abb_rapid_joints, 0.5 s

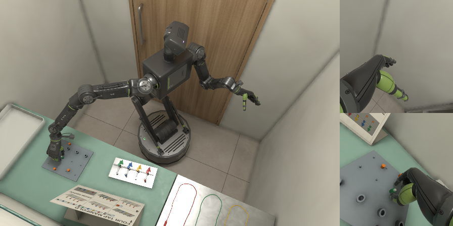R joints 60 119 -139 56 35 32 95, -71 -816 37, 0 0 -100, 54 -84 1, 13, tips 15 27 124, 16 67 125, 6 43 74, -10 40 66, -21 39 59. L joints 15 13 -3 130 -13 -87 98, 521 278 184, 82 -30 -49, -29 -95 9, 96, tips 15 12 123, 21 -106 124, 4 -106 125, -13 -107 122, -28 -104 102. Torso joints 470. Base. Camera 757 -723 1542, -35 36 -86, 68 73 3
T_ROB_R: MoveAbsJ [59.8,119.1,-139.2,56.0,34.6,31.9,95.4], vmax, fine, tool0;
T_ROB_R: g_MoveTo 13.4;
T_ROB_R: Set_thumb [15.4,26.9,123.6];
T_ROB_R: Set_index [15.9,67.2,124.5];
T_ROB_R: Set_middle [6.3,43.4,73.7];
T_ROB_R: Set_ring [-9.9,40.0,65.6];
T_ROB_R: Set_little [-21.1,39.0,59.4];
T_ROB_L: MoveAbsJ [14.9,12.6,-2.6,130.2,-12.6,-86.6,97.8], vmax, fine, tool0;
T_ROB_L: g_MoveTo 96.0;
T_ROB_L: Set_thumb [15.0,12.0,123.1];
T_ROB_L: Set_index [21.1,-105.7,124.2];
T_ROB_L: Set_middle [4.0,-106.2,125.3];
T_ROB_L: Set_ring [-12.6,-106.9,121.5];
T_ROB_L: Set_little [-28.2,-104.4,102.2];
Set_torso [470.2];
Set_base [0.0,0.0,0.0];

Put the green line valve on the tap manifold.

T_ROB_R: MoveAbsJ [62.3,118.8,-140.9,55.7,34.6,31.3,94.0], vmax, fine, tool0;
T_ROB_R: g_MoveTo 12.3;
T_ROB_R: Set_thumb [15.3,27.5,124.5];
T_ROB_R: Set_index [15.5,66.4,125.6];
T_ROB_R: Set_middle [6.3,43.3,74.5];
T_ROB_R: Set_ring [-10.6,40.0,65.6];
T_ROB_R: Set_little [-20.5,38.9,59.3];
Set_base [0.1,0.0,0.0];
